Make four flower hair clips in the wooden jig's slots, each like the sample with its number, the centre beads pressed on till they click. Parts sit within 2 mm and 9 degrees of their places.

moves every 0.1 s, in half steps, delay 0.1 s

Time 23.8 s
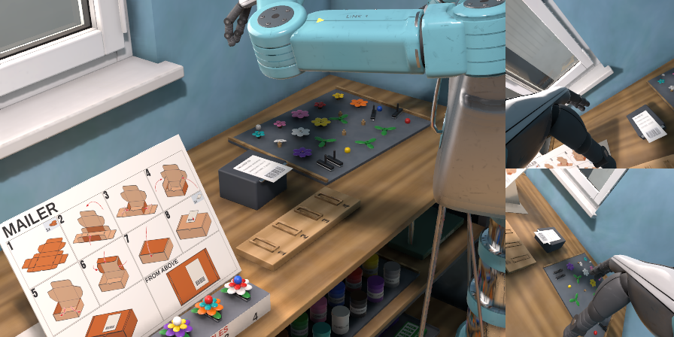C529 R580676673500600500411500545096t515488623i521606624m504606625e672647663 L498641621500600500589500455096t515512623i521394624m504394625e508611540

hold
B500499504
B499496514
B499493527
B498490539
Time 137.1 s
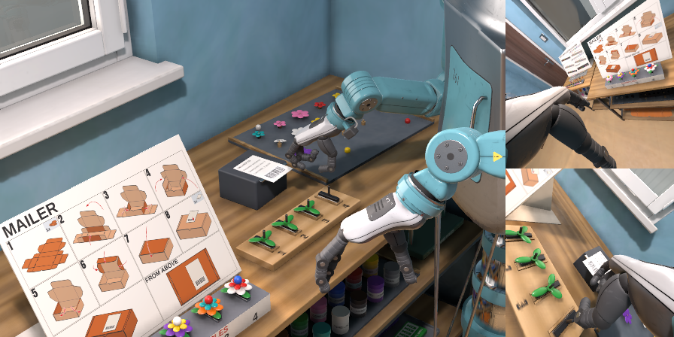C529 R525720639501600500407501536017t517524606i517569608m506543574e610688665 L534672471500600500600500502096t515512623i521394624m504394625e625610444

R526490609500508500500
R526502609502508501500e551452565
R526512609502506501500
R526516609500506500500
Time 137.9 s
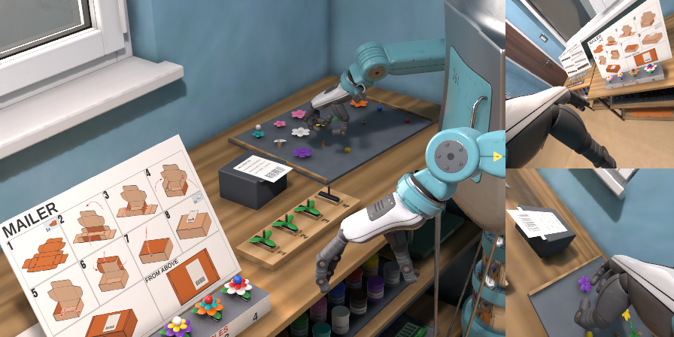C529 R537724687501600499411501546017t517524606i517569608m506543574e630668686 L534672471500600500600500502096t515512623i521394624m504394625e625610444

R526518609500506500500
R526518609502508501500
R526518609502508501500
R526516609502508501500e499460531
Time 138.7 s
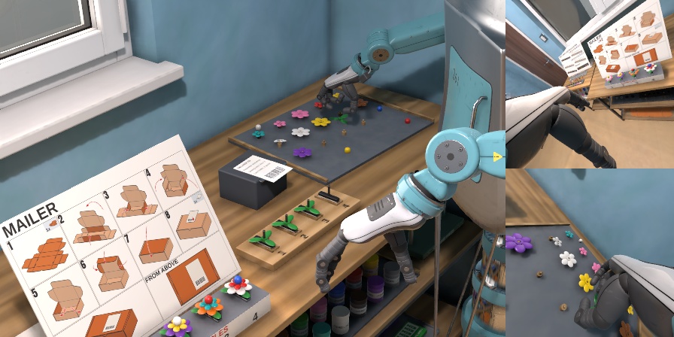C529 R547731730500600499416500554017t517524606i517569608m506543574e630652698 L534672471500600500600500502096t515512623i521394624m504394625e625610444

R521522581
R514524555501502498500
R507520529
hold
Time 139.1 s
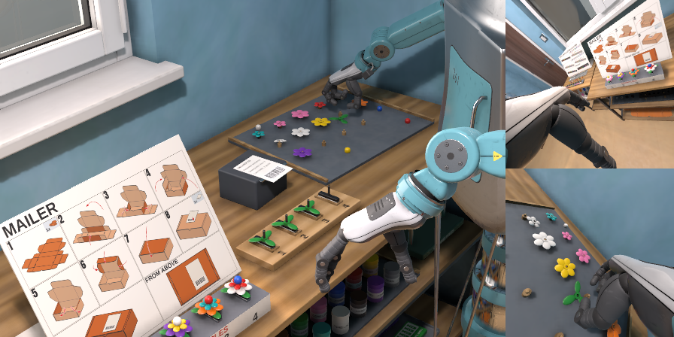C529 R550736743500600500416500555017t517524606i517569608m506543574e624647703 L534672471500600500600500502096t515512623i521394624m504394625e625610444

hold
hold
R498510499
R498518499
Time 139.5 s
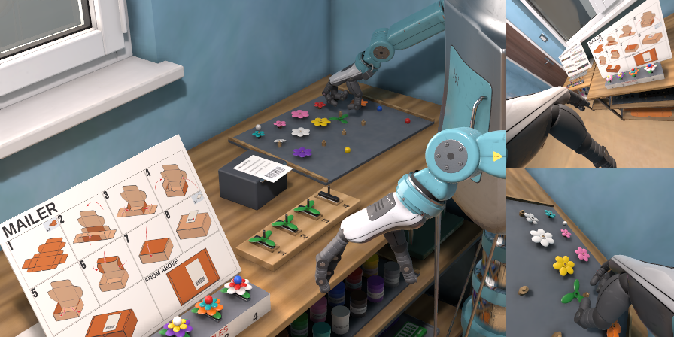C529 R550737743500600500416500555017t517524606i517569608m506543574e624648703 L534672471500600500600500502096t515512623i521394624m504394625e625610444

R500524500
R500524500
R500524500
R500520500
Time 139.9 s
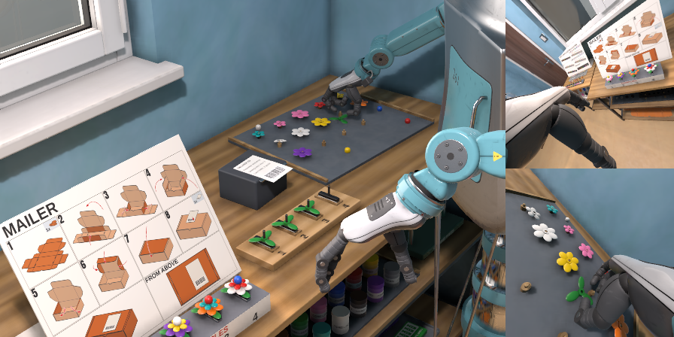C529 R550742743500600500416500555017t517524606i517569608m506543574e621651702 L534672471500600500600500502096t515512623i521394624m504394625e625610444

R499512502
R500504500
hold
hold
hold
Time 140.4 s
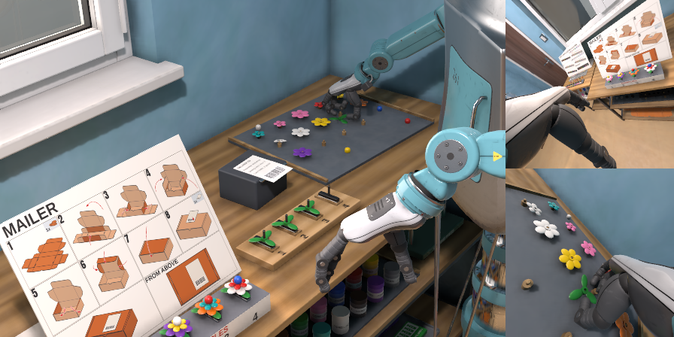C529 R550743743500600500416500555017t517524606i517569608m506543574e621652702 L534672471500600500600500502096t515512623i521394624m504394625e625610444

R500502500
R500504500
R500506500
R500508500
R500508500
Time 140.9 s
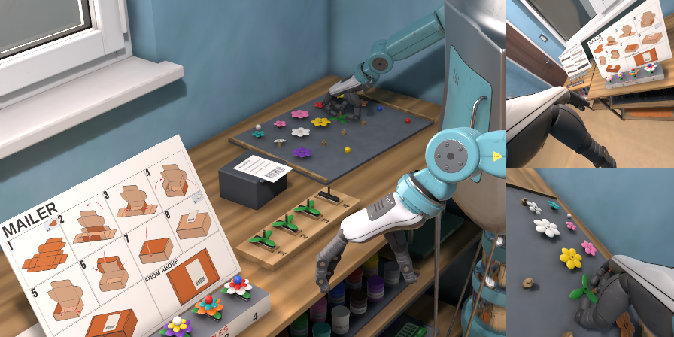C529 R550744743500600500416500555017t517524606i517569608m506543574e620652702 L534672471500600499600500502096t515512623i521394624m504394625e625610444

hold
R500500500
hold
Ri500501500
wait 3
Rt500503500i500498501
Rt500505500i500496501
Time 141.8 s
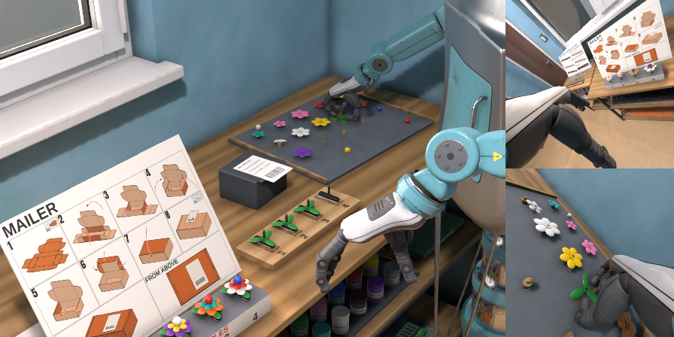C529 R550744743500600500416500555015t517526607i517569608m506543574e620652702 L534672471500600500600500502096t515512623i521394624m504394625e625610444

Ri500495500
Rt500503500i501495500
Ri501495500
Rt500502500i501495500
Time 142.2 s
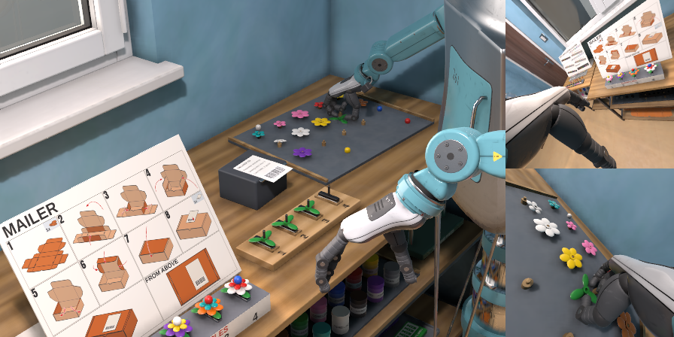C529 R550744743500600500416500555009t517530607i518563608m506543574e620652702 L534672471500600500600500502096t515512623i521394624m504394625e625610444

Rt500502500i500495500
Rt500503500i500495500
Rt500503500i500495500
Rt500503500i500495500
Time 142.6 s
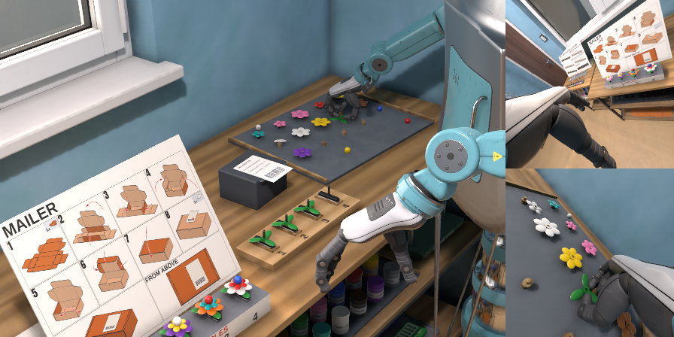C529 R550744743500600500416500555002t517533607i518557608m506543574e620652702 L534672471500600500600500502096t515512623i521394624m504394625e625610444

Rt500503500i500495500
Rt501503500i501495500
Rt500500499i500498499
Rt501502497i501497497m500500497
R501504498
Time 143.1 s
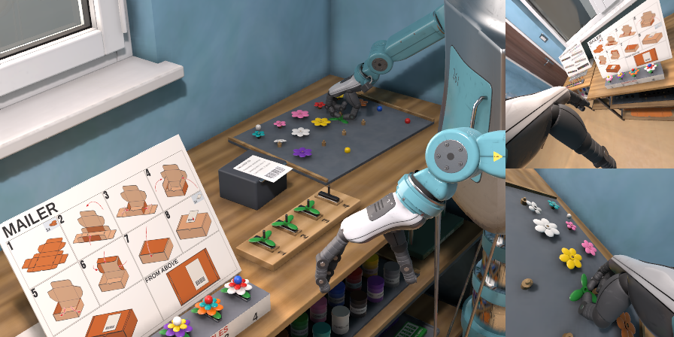C529 R550744743500600500416500555000t517534607i519555608m506543574e620652702 L534672471500600500600500502096t515512623i521394624m504394625e625610444

Rt501504498i501496498m500500497
Rt500504499m500500497
Rm500500497
Rm500500497
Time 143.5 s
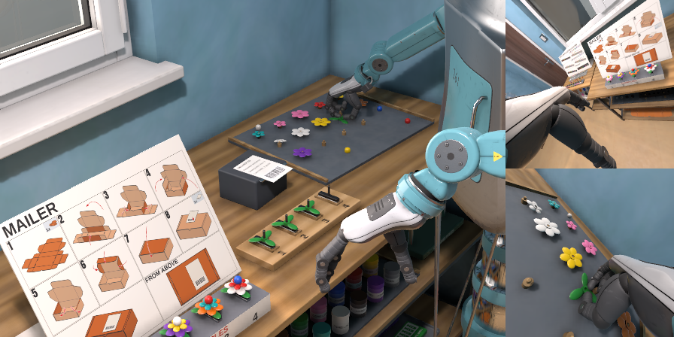C529 R550744743500600500416500555000t518534606i519555608m506544569e620652702 L534672471500600500600500502096t515512623i521394624m504394625e625610444

hold
R500492500m500500497
R501474498
R496454481
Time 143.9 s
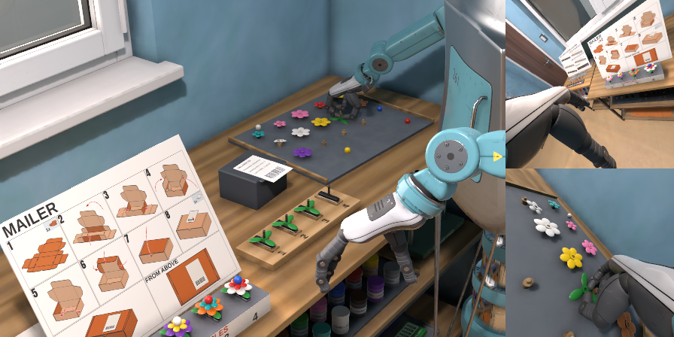C529 R550743743500600500416500555000t518534606i519555608m506544566e621651702 L534672471500600499600500502096t515512623i521394624m504394625e625610444

R492444451500498500500
R489450426500496500500
R486466405500494500500
R482480392500492500500
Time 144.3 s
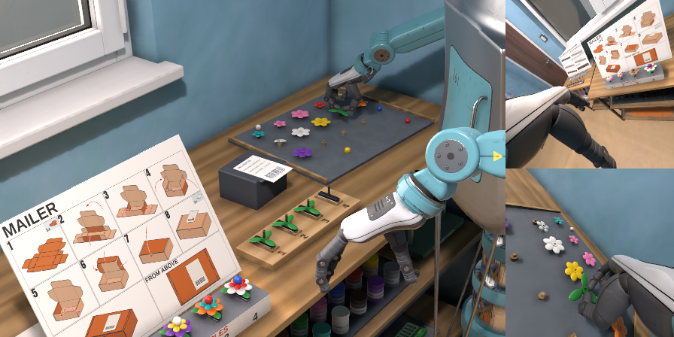C529 R548733731500600500415500553000t518534606i519555608m506544565e631653697 L534672471500600499600500502096t515512623i521394624m504394625e625610444

R481488387499492502500
R483490388499492502500
R483490388500492500500
R483490388498492499500
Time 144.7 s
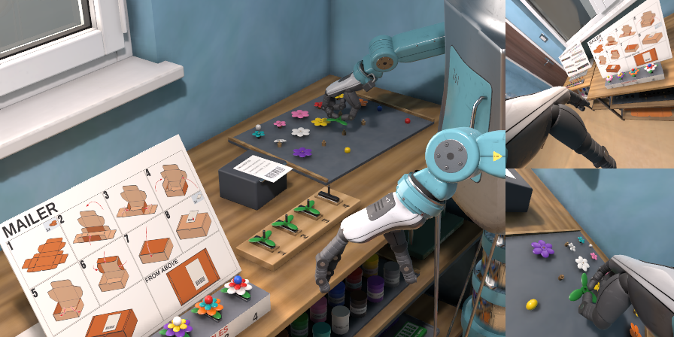C529 R545730708500600501413499549000t518535606i519555608m506544565e636661688 L534672471500600499600500502096t515512623i521394624m504394625e625610444

R481490387498492499500
R481492387500490500500e495536468
R484492386500490500500
R484490386498492499500
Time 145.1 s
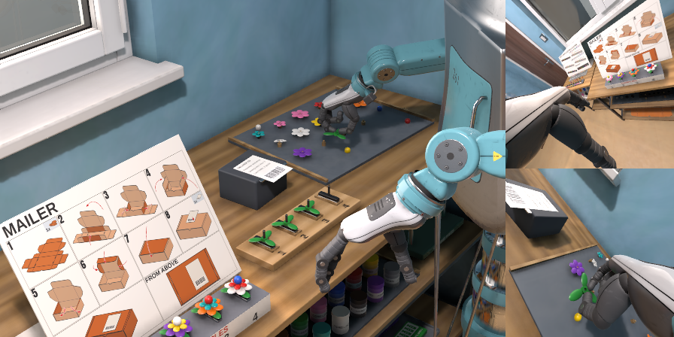C529 R541728684500600501410499543000t518535606i519555608m506544565e635670680 L534672471500600499600500502096t515512623i521394624m504394625e625610444

R483490388498492499500
R483490388500492500500
R483490388499492502500
R484496391497492501500
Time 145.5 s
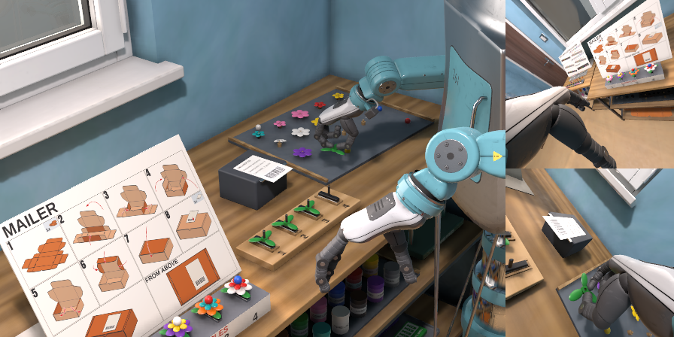C529 R538726660500600501408500538000t518535606i519555608m506544565e631679669 L534672471500600499600500502096t515512623i521394624m504394625e625610444

R485504396498494499500e468536447
R486516419498496499500
R492528454
R499528480
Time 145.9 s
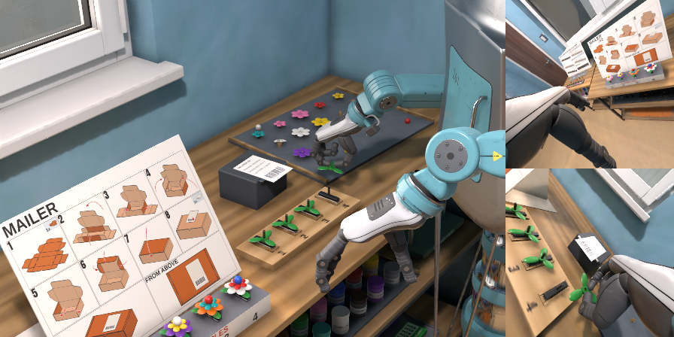C529 R535729641500600500406500535000t518535606i519555608m506544565e626685660 L534672470500600499600500502096t515512623i521394624m504394625e625610444

R500514493
R500504500500498500500
R500500500
hold
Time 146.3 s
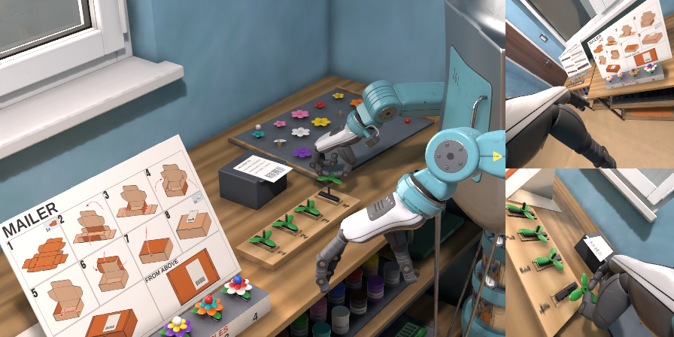C529 R535730640500600500406500534000t518535606i519555608m506544565e626685659 L534672471500600500600500502096t515512623i521394624m504394625e625610444

hold
R498500496500502500500
R496500492
R495500489
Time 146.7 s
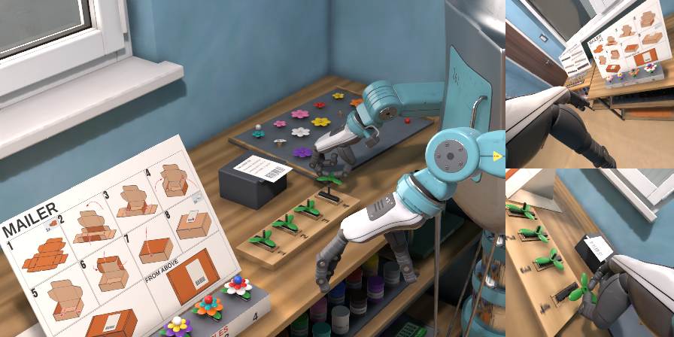C529 R534730639500600500406500535000t518535606i519555608m506544565e626686658 L534672471500600499600500502096t515512623i521394624m504394625e625610444

R497502491
R497502491
R497502491
R497504491500502500500e493504500
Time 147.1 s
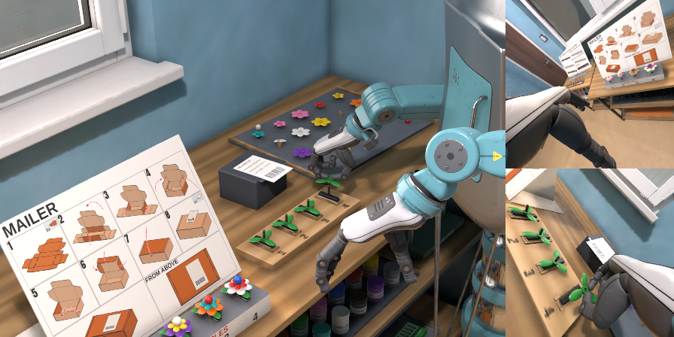C529 R534731637500600500406500535000t518535606i519555608m506544565e625687656 L534672471500600499600500502096t515512623i521394624m504394625e625610444

R497506493e493502507
R499506497e494500508
R500508500
R500510500
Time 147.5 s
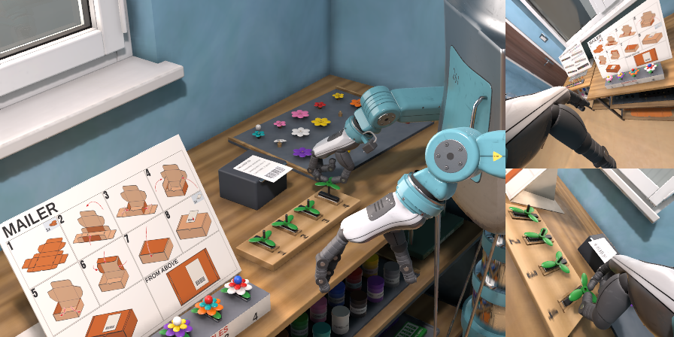C529 R533732636500600500406500535000t518535606i519555608m506544565e624687658 L534672471500600499600500502096t515512623i521394624m504394625e625610444

R500512500
R500512500
R500512500
R500510500
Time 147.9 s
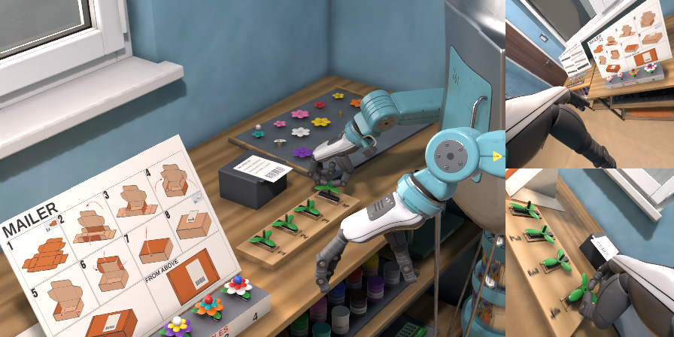C529 R533735636500600500406500535000t518535606i519555608m506544565e624687657 L534672471500600499600500502096t515512623i521394624m504394625e625610444

R500510500
R500512500
R500512500
R500510500
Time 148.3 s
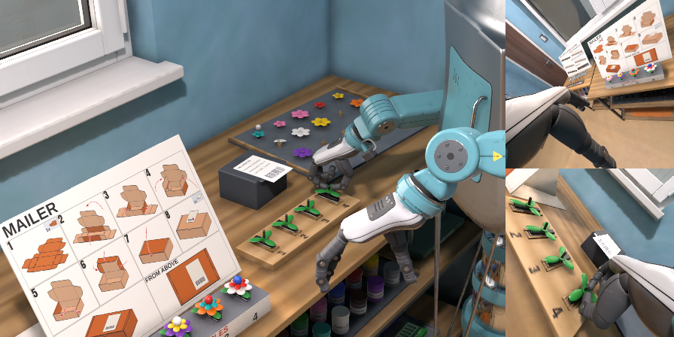C529 R533737636500600500406500535000t518535606i519555608m506544565e624687657 L534672471500600499600500502096t515512623i521394624m504394625e625610444

R500510500
hold
hold
hold
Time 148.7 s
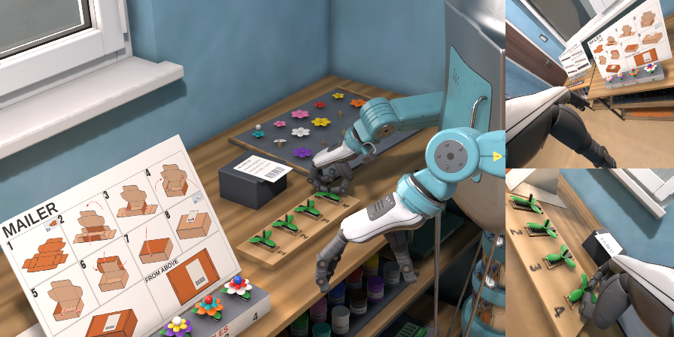C529 R533738636500600500406500535000t518535606i519555608m506544565e624687657 L534672471500600499600500502096t515512623i521394624m504394625e625610444

Rt500502499i500498499
Rt500500499i500499500
Rt500499500i500501500
Rt500498500i500502500
Rt500497501i500503500
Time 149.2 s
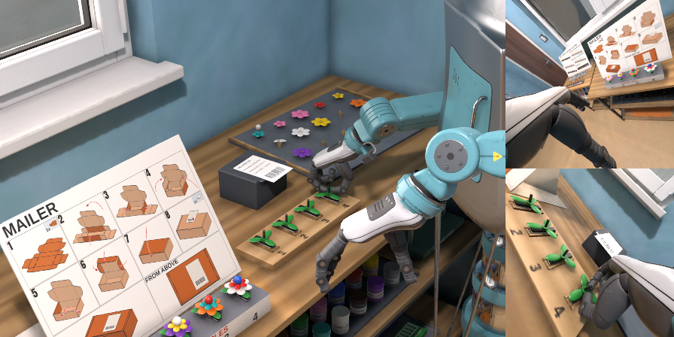C529 R533738636500600500406500535001t518533606i519556608m506544565e624687657 L534672471500600499600500502096t515512623i521394624m504394625e625610444

Rt500496500i499505500m500500501
Rt500492501i499510499m500500505
Rt499489500i498514500m500500506
Rt498484504i498517500m500500506
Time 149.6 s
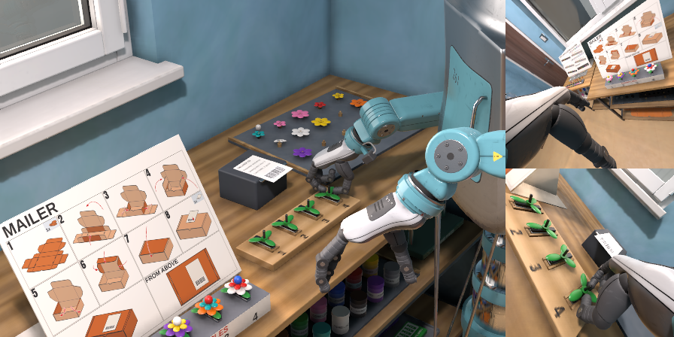C529 R533738636500600500406500535012t517527607i518564608m506543568e624687657 L534672471500600500600500502096t515512623i521394624m504394625e625610444

Rt498490501m500500504
Rt498496499m500500503
Rt499500498
R500490500t501500499
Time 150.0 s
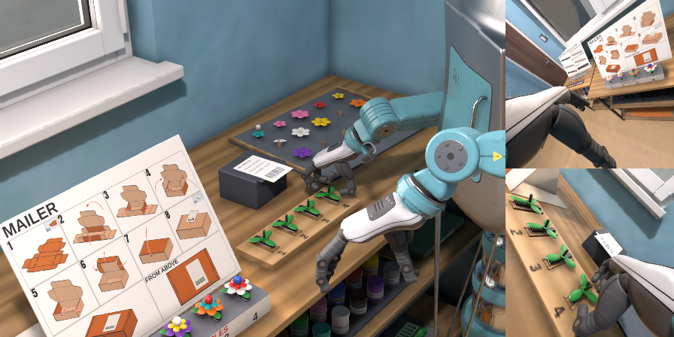C529 R533738636500600500406500535030t515515608i516578608m506543574e624687657 L534672471500600500600500502096t515512623i521394624m504394625e625610444

R500474500
R501454513500502500500
R500438533500504500500
R501442560500510500500
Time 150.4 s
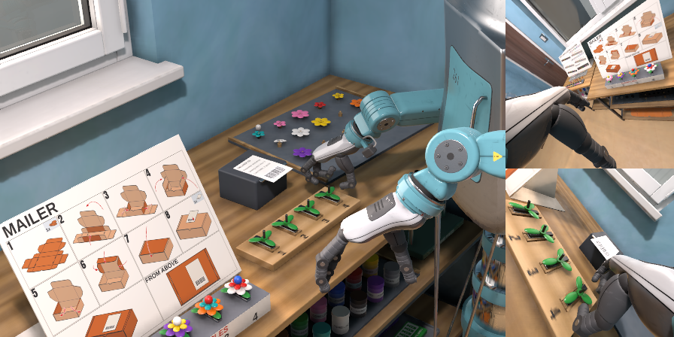C529 R533731638500600500407500536031t516515607i516578608m506543574e624686659 L534672471500600500600500502096t515512623i521394624m504394625e625610444

R500464587501514498500
R498484604501518498500e505480547
R496496610500520500500e508478546
R498502612502522501500e508480539
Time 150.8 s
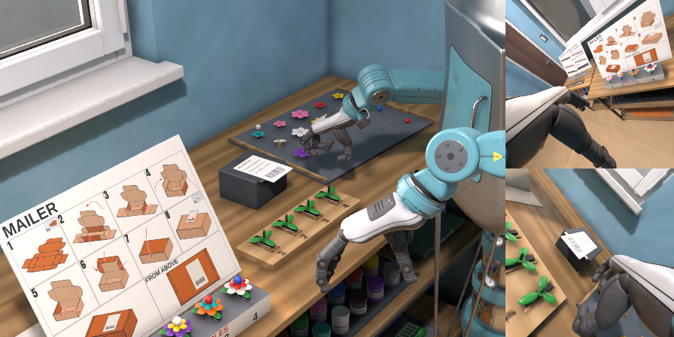C529 R533724660500600499412500548031t516515607i516578608m506543574e625682668 L534672471500600500600500502096t515512623i521394624m504394625e625610444

R496506610502522501500
R495508609500520500500
R493508608500520500500
R492510610502520501500
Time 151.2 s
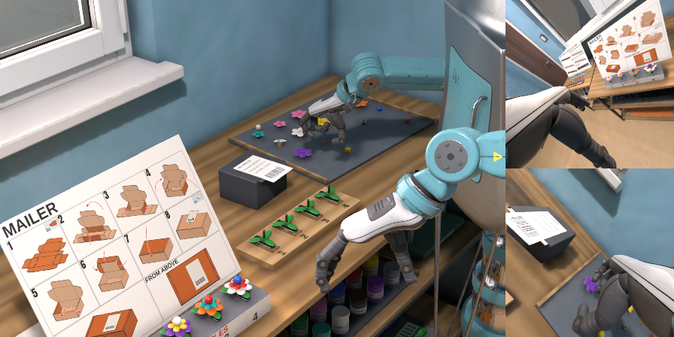C529 R532726680500600499419501559031t516515607i516578608m506543574e625679674 L534672471500600500600500502096t515512623i521394624m504394625e625610444

R490510609502520501500
R488508609500520500500e475490531
R486508608500520500500e469490532
R484508607502520501500e464492529
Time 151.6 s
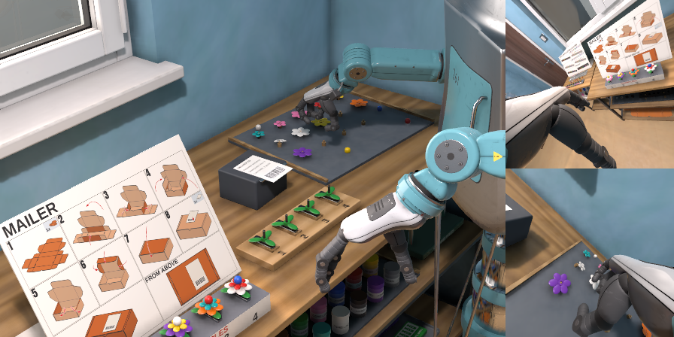C529 R529728706500600499430501571031t516515607i516578608m506543574e620677681 L534672471500600500600500502096t515512623i521394624m504394625e625610444

R483508606503522499500e458492527
R482508608503522499500
R482510608502520501500
R481510605502518501500
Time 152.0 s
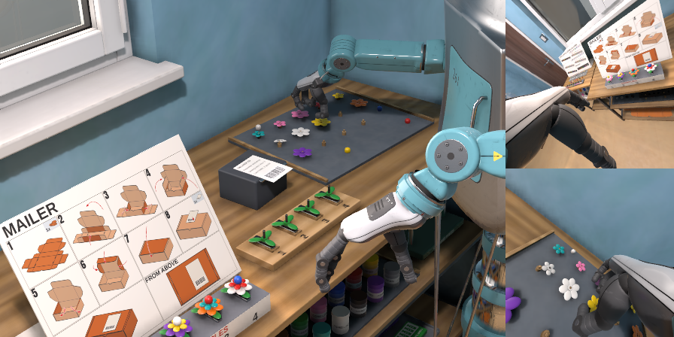C529 R526730725500600500440500580031t516515607i516578608m506543574e610675686 L534672471500600499600500502096t515512623i521394624m504394625e625610444

R480508599500514500500
R483512580500508500500
R490518551
R495518526503500499500
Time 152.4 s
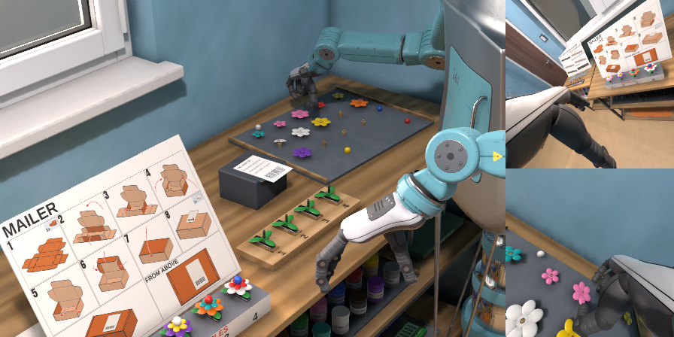C529 R522732744500600499447501585031t516515607i516578608m506543574e599672691 L534672471500600499600500502096t515512623i521394624m504394625e625610444

hold
hold
R501502498
hold
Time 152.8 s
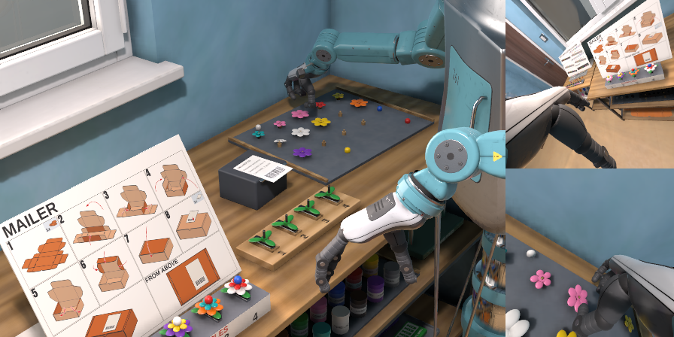C529 R522734746500600500447500585031t516515607i516578608m506543574e598672691 L534672471500600499600500502096t515512623i521394624m504394625e625610444

hold
hold
R500502500
R500508500
R500510500
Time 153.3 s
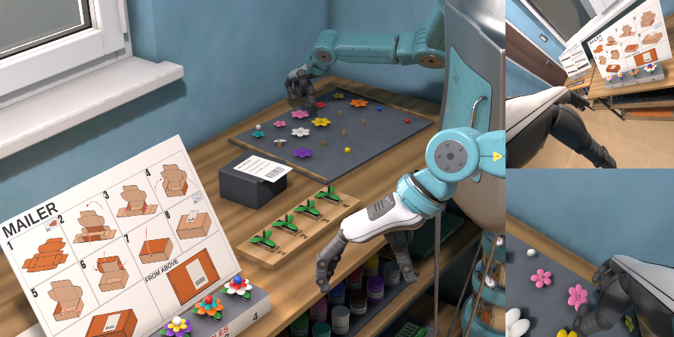C529 R522735746500600500447500585031t516515607i516578608m506543574e598672691 L534672471500600500600500502096t515512623i521394624m504394625e625610444

R500512500
R498510499
R498510499
R500510500
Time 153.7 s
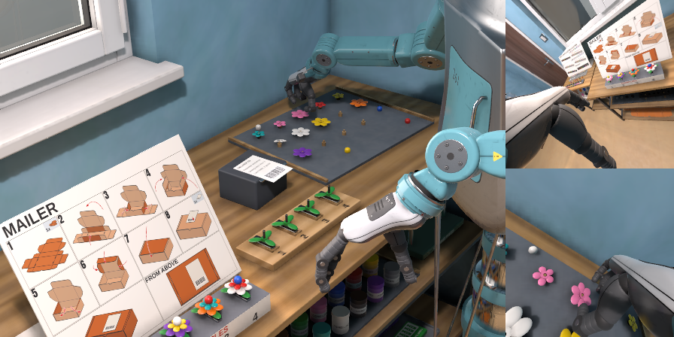C529 R522737746500600500447500585031t516515607i516578608m506543574e597673690 L534672471500600500600500502096t515512623i521394624m504394625e625610444

R500512500
R500512500
R500512500
R500512500
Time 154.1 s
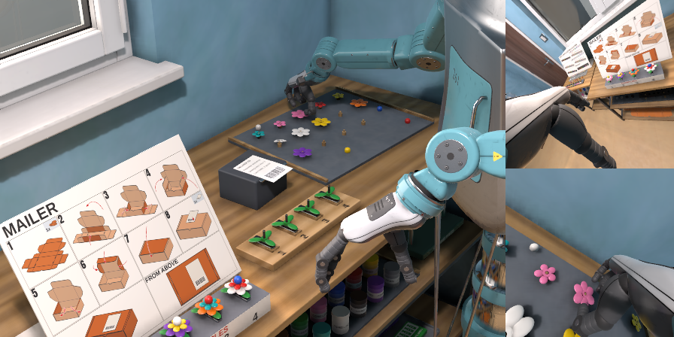C529 R522740746500600500447500585031t516515607i516578608m506543574e596674689 L534672471500600499600500502096t515512623i521394624m504394625e625610444

R500510500
R500510500
R500512500
hold
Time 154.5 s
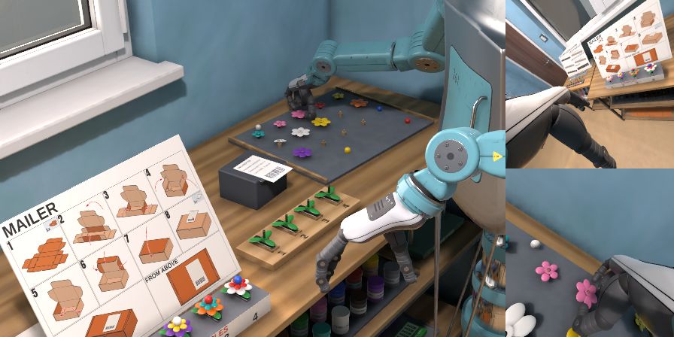C529 R522742746500600500447500585031t516515607i516578608m506543574e595674689 L534672471500600499600500502096t515512623i521394624m504394625e625610444

R500504500
hold
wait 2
Rt500505499i500495500
hold
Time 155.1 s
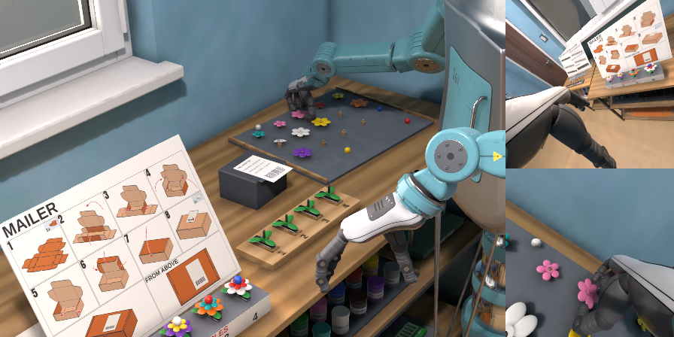C529 R522742746500600500447500585029t516516607i516577608m506543574e595674689 L534672471500600499600500502096t515512623i521394624m504394625e625610444

Rt500505499
Rt501504500i501495500
Ri501495500
Rt500501500i500497500
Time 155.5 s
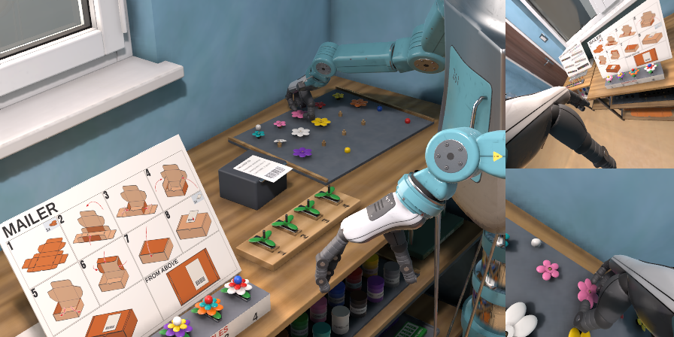C529 R522742746500600500447500585021t517521607i517572608m506543574e595674689 L534672471500600499600500502096t515512623i521394624m504394625e625610444

Rt499499500i500498499m500500499
Rt500501499i501497498m500500497
hold
Rt501504499i501496499m500500497
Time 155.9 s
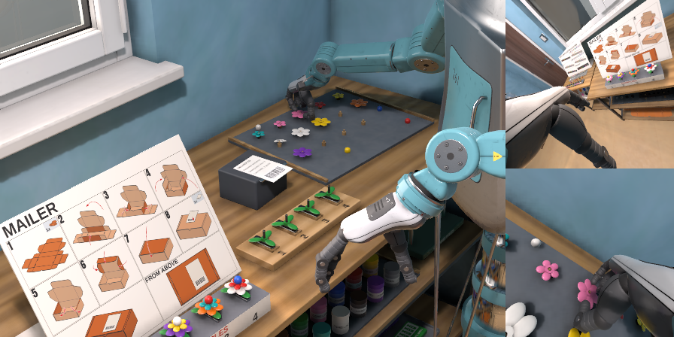C529 R522742746500600500447500585021t516521606i517571607m506543572e595674689 L534672471500600499600500502096t515512623i521394624m504394625e625610444

Rm500500497
Rm500500497
Rm500500497
R500498500m500500497
